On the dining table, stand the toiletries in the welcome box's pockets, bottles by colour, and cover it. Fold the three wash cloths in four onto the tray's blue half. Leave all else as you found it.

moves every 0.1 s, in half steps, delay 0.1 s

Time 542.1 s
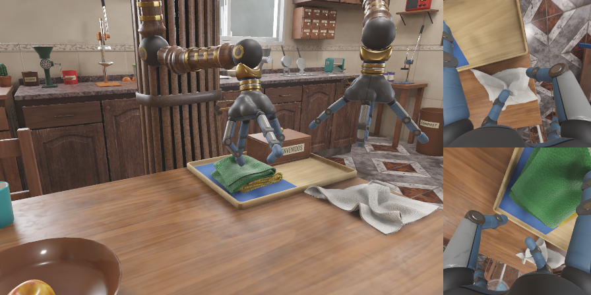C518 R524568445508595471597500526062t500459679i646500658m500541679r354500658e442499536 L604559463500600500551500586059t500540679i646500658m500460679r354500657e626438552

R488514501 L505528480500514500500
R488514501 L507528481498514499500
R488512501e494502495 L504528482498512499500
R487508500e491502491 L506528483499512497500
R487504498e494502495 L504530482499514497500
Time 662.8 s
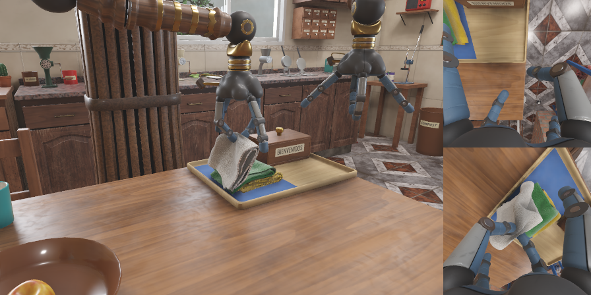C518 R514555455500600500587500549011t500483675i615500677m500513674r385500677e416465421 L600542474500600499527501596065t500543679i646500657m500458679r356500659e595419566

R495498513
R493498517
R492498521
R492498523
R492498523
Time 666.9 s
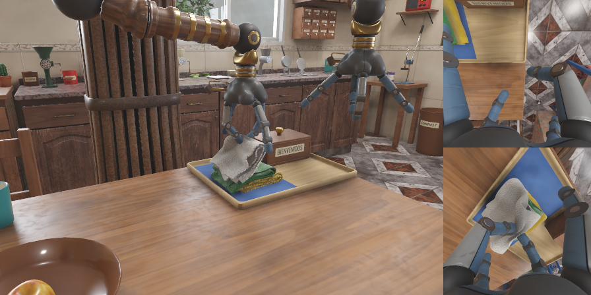C518 R518560470501600499587500549011t500483675i615500677m500513674r385500677e425468429 L600542474500600499527501596065t500543679i646500657m500458679r356500659e595419566

R472478489
R471480490
R470482490e482492481
R468482488
R468482488
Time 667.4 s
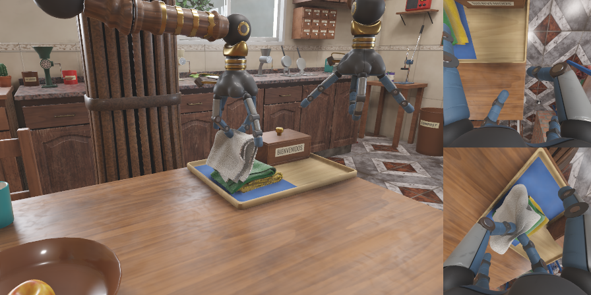C518 R511555467501600499587500549011t500483675i615500677m500513674r385500677e417468424 L600542474500600499527501596065t500543679i646500657m500458679r356500659e595419566

R468482488
R468484488
R466486487
R466486487
R466488487
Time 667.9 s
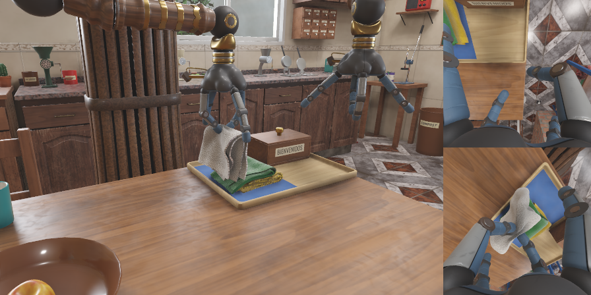C518 R502551463501600499587500549011t500483675i615500677m500513674r385500677e409467420 L600542474500600499527501596065t500543679i646500657m500458679r356500659e595419566

R466490487
R468492488
R468496489
R468498489
R470500490
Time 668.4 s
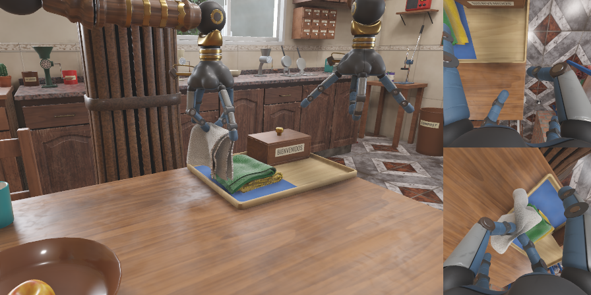C518 R494549459501600499587500549011t500483675i615500677m500513674r385500677e400467417 L600542474500600499527501596065t500543679i646500657m500458679r356500659e595419566

R477506492
R486512496
R496516501
R505516503e514500502
R511512507
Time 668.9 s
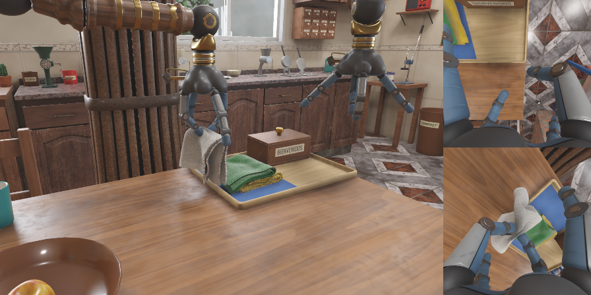C518 R491552458500600499587500549011t500483675i615500677m500513674r385500677e395467416 L600542474500600499527501596065t500543679i646500657m500458679r356500659e595419566

R513506507
R514502510
R514502510
R517502507
R518500501
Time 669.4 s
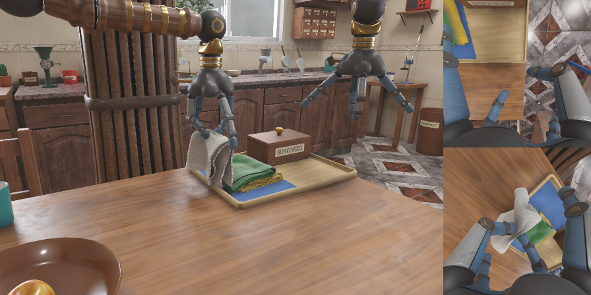C518 R496554460500600499587500549011t500483675i615500677m500513674r385500677e402468418 L600542474500600499527501596065t500543679i646500657m500458679r356500659e595419566

R516498494
R516498486
R515498481
R513500481
R514500479
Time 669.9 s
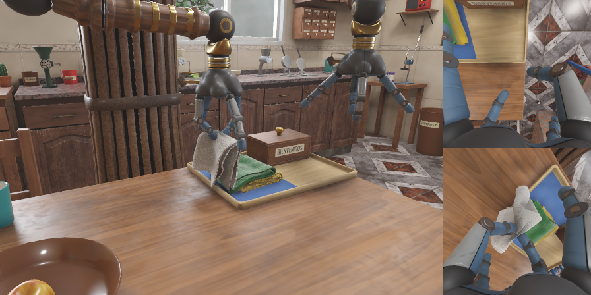C518 R500554457500600499587500549011t500483675i615500677m500513674r385500677e405467418 L600542474500600499527501596065t500543679i646500657m500458679r356500659e595419566

R514498479
R514498479
R515498481
R516498486
R519500492
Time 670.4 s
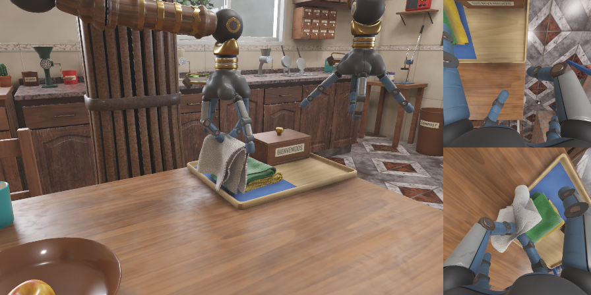C518 R505554451500600500587500549011t500483675i615500677m500513674r385500677e407466418 L600542474500600499527501596065t500543679i646500657m500458679r356500659e595419566

R518500501
R519500507
R518500509e528494505
R516502510e526492505
R514500510
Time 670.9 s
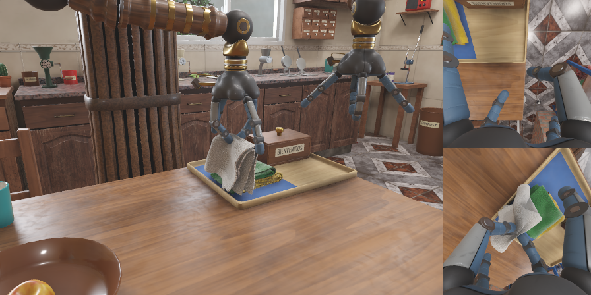C518 R512555452500600499587500549011t500483675i615500677m500513674r385500677e414464419 L600541474500600499527501596065t500543679i646500657m500458679r356500659e595419566

R511500507
R507498506
R505498503
hold
hold
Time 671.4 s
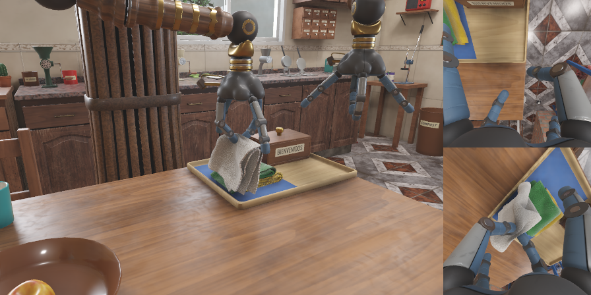C518 R514555453500600499587500549011t500483675i615500677m500513674r385500677e417464420 L600542474500600499527501596065t500543679i646500657m500458679r356500659e595419566

hold
hold
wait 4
R493496502
R489492501
R486488498
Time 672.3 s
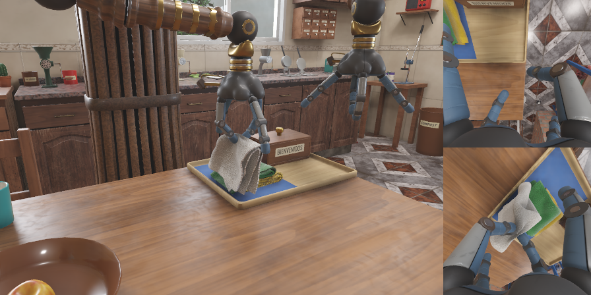C518 R514555453500600499587500549011t500483675i615500677m500513674r385500677e417464420 L600542474500600499527501596065t500543679i646500657m500458679r356500659e595419566

R484486498
R480484499
R475482500
R471482501502500501500
R469486506
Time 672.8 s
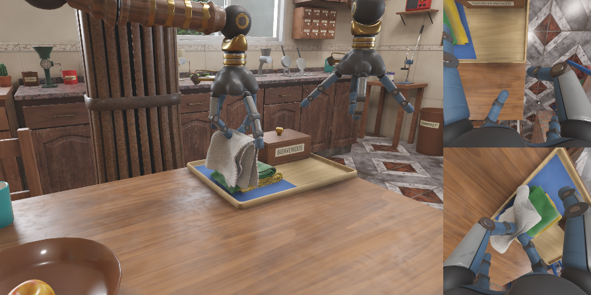C518 R509551453501600500587500549011t500483675i615500677m500513674r385500677e410464417 L600542474500600499527501596065t500543679i646500657m500458679r356500659e595419566

R466492510
R466496512
R465498514
R465496514
R465498514
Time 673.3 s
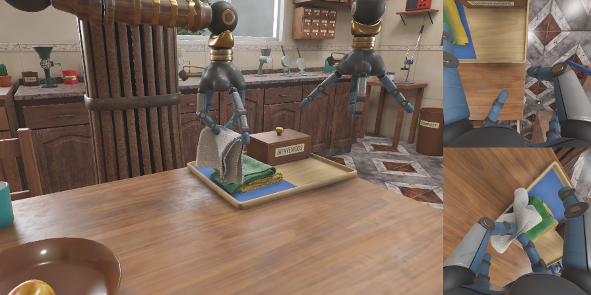C518 R501549455501600500587499549011t500483675i615500677m500513674r385500677e404466417 L600542474500600499527501596065t500543679i646500657m500458679r356500659e595419566

R468500512
R474504514e493500496
R482508512e499500498
R491510512
R496512514
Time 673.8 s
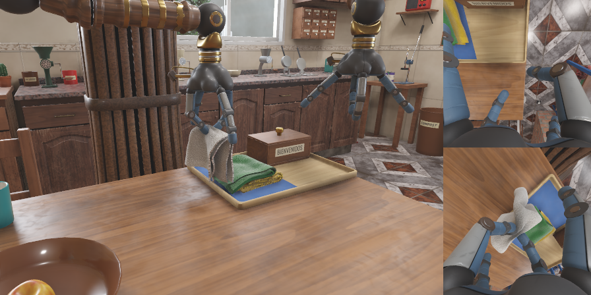C518 R494550459500600500587500549011t500483675i615500677m500513674r385500677e399467416 L600542474500600499527501596065t500543679i646500657m500458679r356500659e595419566

R507508514
R513504514
R515502512
R517502513
R517500513
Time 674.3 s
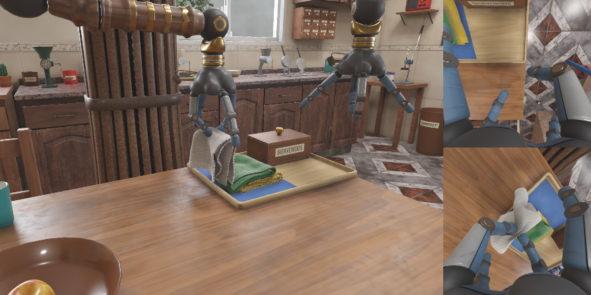C518 R497553462500600500587500549011t500483675i615500677m500513674r385500677e403468419 L600542474500600499527501596065t500543679i646500657m500458679r356500659e595419566

R518500511
R518502511
R517502513
R517502513
R517502513
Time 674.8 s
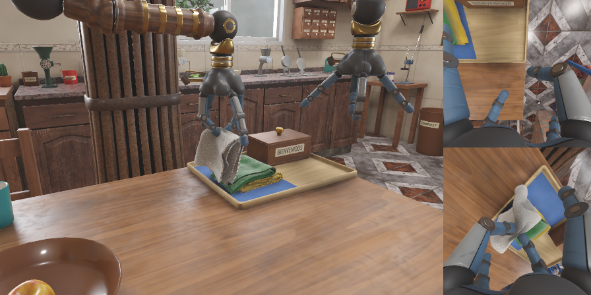C518 R503554465500600500587500549011t500483675i615500677m500513674r385500677e409469421 L600542474500600499527501596065t500543679i646500657m500458679r356500659e595419566

R515504512
R515504512
R515506512
R516508510
R516508510
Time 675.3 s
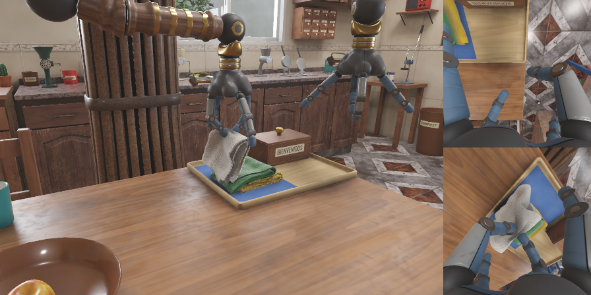C518 R508555469500600500587500549011t500483675i615500677m500513674r385500677e414469424 L600542474500600499527501596065t500543679i646500657m500458679r356500659e595419566

R516508510
R516508510
R515508512
R512508509
R510506509
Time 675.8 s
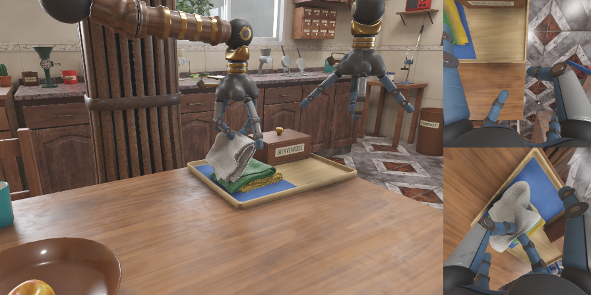C518 R513558471500600500587500549011t500483675i615500677m500513674r385500677e420470428 L600542474500600499527501596065t500543679i646500657m500458679r356500659e595419566

R507504506
R503502503
hold
R498498501
hold
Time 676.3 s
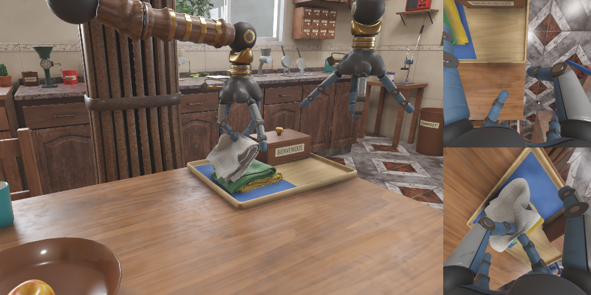C518 R515560473500600500587500549011t500483675i615500677m500513674r385500677e422470429 L600542474500600499527501596065t500543679i646500657m500458679r356500659e595419566

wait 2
R496496499
R493494496e504492493
R489492493
R486490492
R482490489
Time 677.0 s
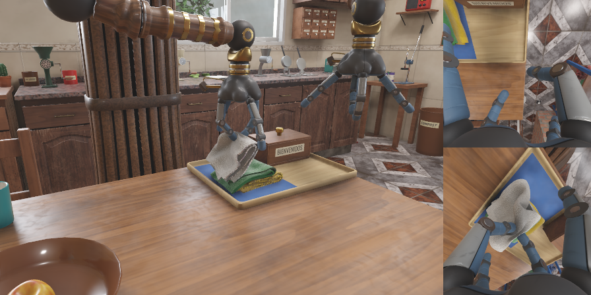C518 R514559472500600500587500549011t500483675i615500677m500513674r385500677e421469428 L600542474500600499527501596065t500543679i646500657m500458679r356500659e595419566

R479488486
R479486486
R477488484
R477488486
R479488486
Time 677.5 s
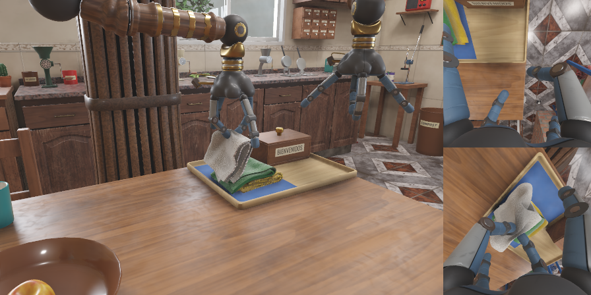C518 R509556467500600500587500549011t500483675i615500677m500513674r385500677e415469424 L600542474500600499527501596065t500543679i646500657m500458679r356500659e595419566

R479490484
R478494482
R478496480
R480498480
R481498478
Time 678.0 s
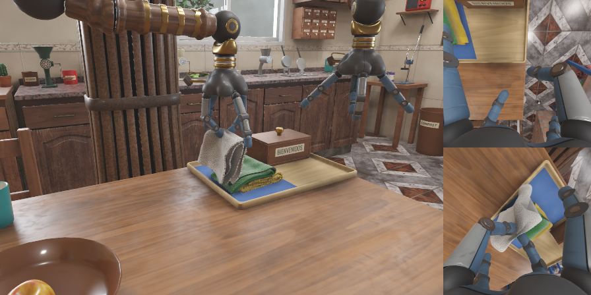C518 R504554462500600500587499549011t500483675i615500677m500513674r385500677e409469421 L600542474500600499527501596065t500543679i646500657m500458679r356500659e595419566

R483498477
R492498477498500501500
R498500477
R504500478e507488489
R508500479
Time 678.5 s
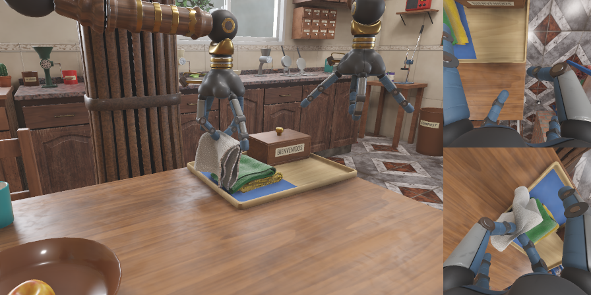C518 R502554456500600499587500549011t500483675i615500677m500513674r385500677e406468419 L600542474500600499527501596065t500543679i646500657m500458679r356500659e595419566

R510500484
R515498491
R518498496
R518498501501500498500
R517500505
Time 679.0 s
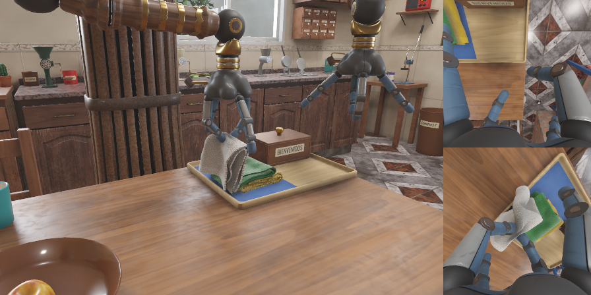C518 R506554453500600500587501549011t500483675i615500677m500513674r385500677e409466418 L600542474500600499527501596065t500543679i646500657m500458679r356500659e595419566

R517500507
R516500508
R514502510
R512502509
R511500507
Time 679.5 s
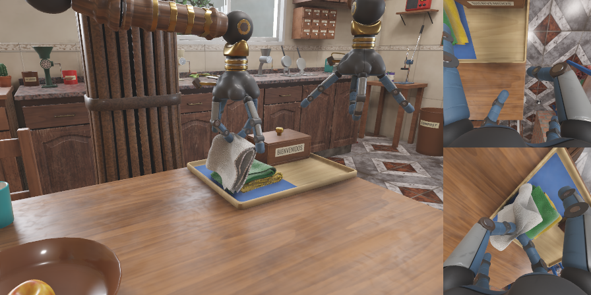C518 R512555455500600500587500549011t500483675i615500677m500513674r385500677e414466420 L600542474500600499527501596065t500543679i646500657m500458679r356500659e595419566

R507500506
R503500505
R501498502
hold
hold
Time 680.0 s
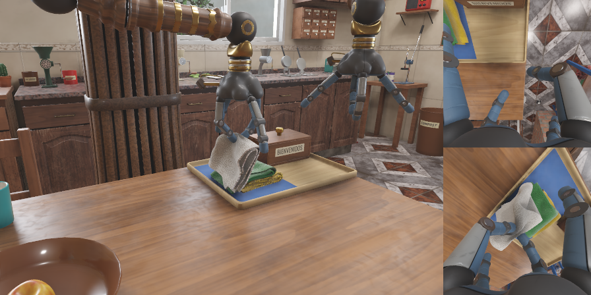C518 R514555456500600500587500549011t500483675i615500677m500513674r385500677e416466421 L600542474500600499527501596065t500543679i646500657m500458679r356500659e595419566

hold
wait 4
R497498505
R496498509
R495498513
R494498515
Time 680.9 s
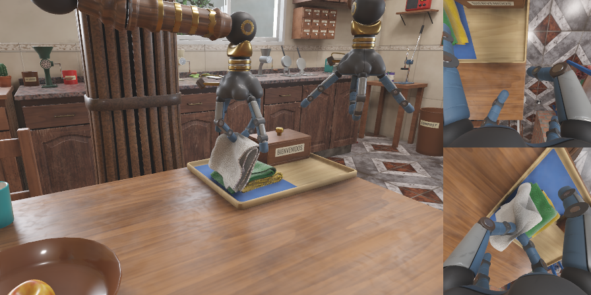C518 R514555456500600500587500549011t500483675i615500677m500513674r385500677e416466422 L600542474500600499527501596065t500543679i646500657m500458679r356500659e595419566

R495498519
R496498524
R498502524
R503504521e519498507
R508506519
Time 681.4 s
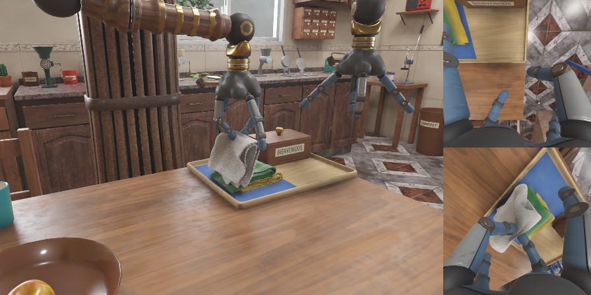C518 R513556462500600500587500549011t500483675i615500677m500513674r385500677e417467423 L600542474500600499527501596065t500543679i646500657m500458679r356500659e595419566

R512508518
R512510518
R510510515
R511510513
R513510514
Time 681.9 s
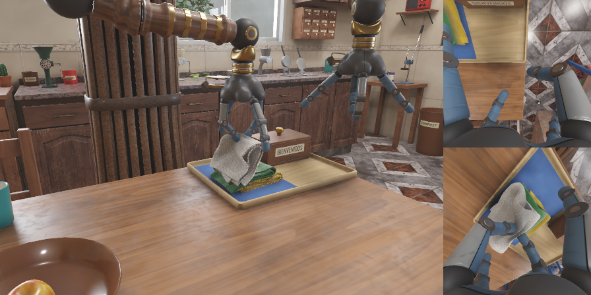C518 R517559467500600500587500549011t500483675i615500677m500513674r385500677e423468427 L600542474500600499527501596065t500543679i646500657m500458679r356500659e595419566

R513512514
R512516511
R512516511
R510514509
R510514509
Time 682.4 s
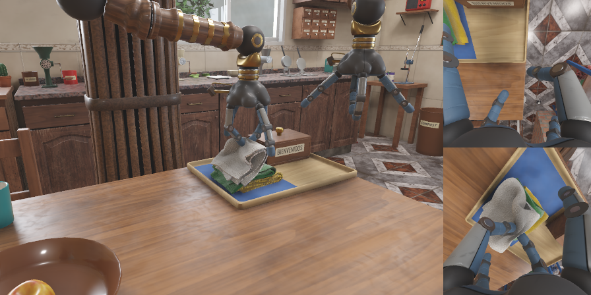C518 R521563470500600500587500549011t500483675i615500677m500513674r385500677e427469430 L600542474500600499527501596065t500543679i646500657m500458679r356500659e595419566

R511516507
R509518506
R508518508
R507514506
R505512505
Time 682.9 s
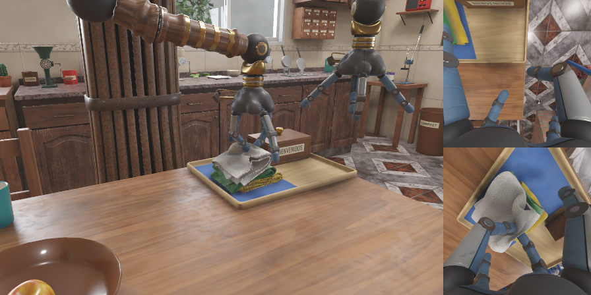C518 R524568472500600500587500549011t500483675i615500677m500513674r385500677e431469434 L600542474500600499527501596065t500543679i646500657m500458679r356500659e595419566

R503508503
R501504502
R499502502
hold
hold
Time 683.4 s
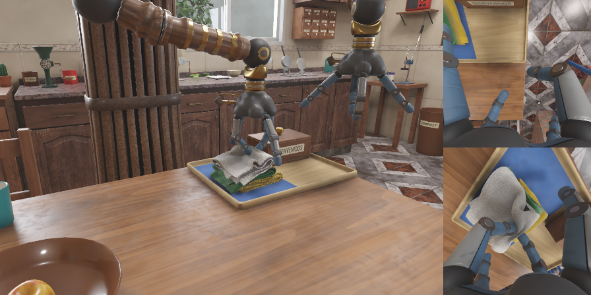C518 R526570472500600500587500549011t500483675i615500677m500513674r385500677e432470436 L600542474500600499527501596065t500543679i646500657m500458679r356500659e595419566

hold
R499498502t500504498i503500499m500494497r497500499
R501498502t500499501i515500492m500502501r487500493
R501496502t500493503i524500485m500510504r475500485
R501496502t500492503i522500486m500512504
R501496504t500489503i516500489m500515504r485500489
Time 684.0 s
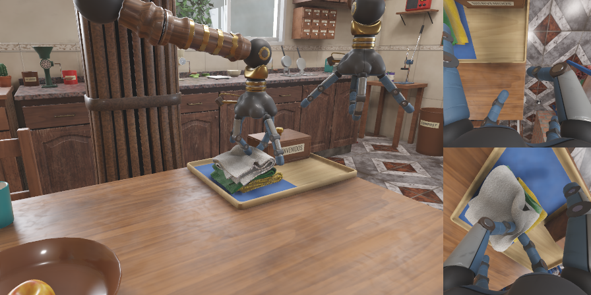C518 R526570473500600500587500549017t500480677i628500671m500517676r373500671e433470436 L600542474500600499527501596065t500543679i646500657m500458679r356500659e595419566

R501496504t500495501i510500492m500507502r490500492
R501494502t500495500m500506500e515490500
R501494502t500499500m500502500
R501494502t500496500i504500496m500504500
R501494504
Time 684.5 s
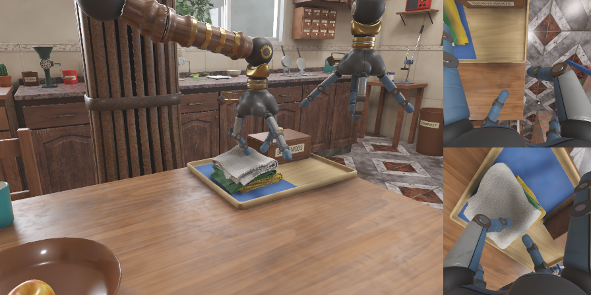C518 R528569474500600500587500549040t500470679i642500661m500530679r354500657e435468436 L600542474500600499527501596065t500543679i646500657m500458679r356500659e595419566

R501492502t500496500m500504500
R501492504t500498500m500502500
R501492504t500496500m500504500
R501492502t500498500
R501490502t500496500m500504500
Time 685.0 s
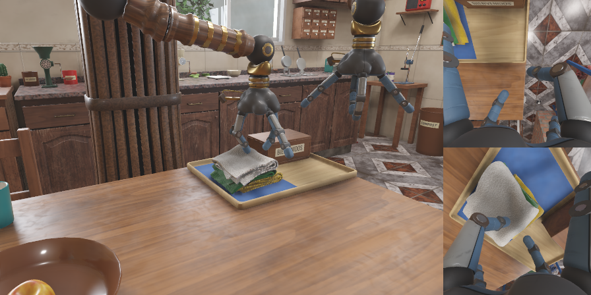C518 R529568474500600500587500549049t500466679i643500660m500534679r354500657e436468436 L600542474500600499527501596065t500543679i646500657m500458679r356500659e595419566

R501490502t500498500
R499490502t500494500m500506500
R498488501
R498484499
R498480499t500499500
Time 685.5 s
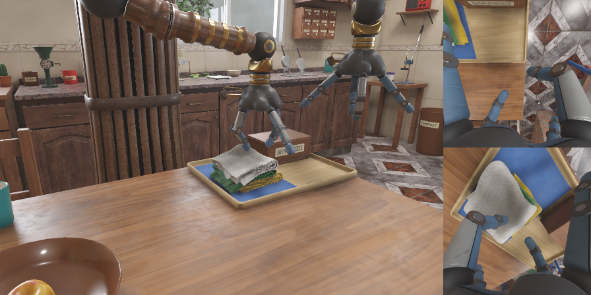C518 R529565475500600500587500549062t500459679i643500660m500540679r354500657e436467436 L600542474500600499527501596065t500543679i646500657m500458679r356500659e595419566

R498474501
R498470501
R494470498
R490470497t500498500m500502500
R483470493t500497500m500503500
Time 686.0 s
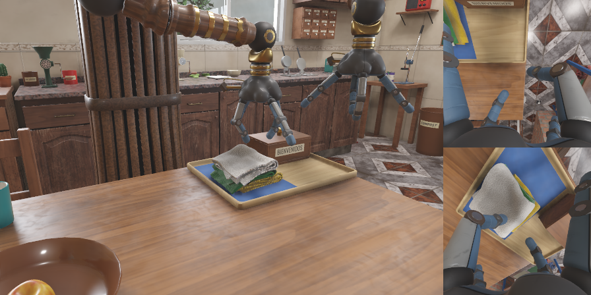C518 R529558474500600500587500549065t500458679i643500660m500542679r354500657e435466433 L600542474500600499527501596065t500543679i646500657m500458679r356500659e595419566

R476468488e487490478
R467470483e478492474
R458474479e470498473
R452476479
R454476478
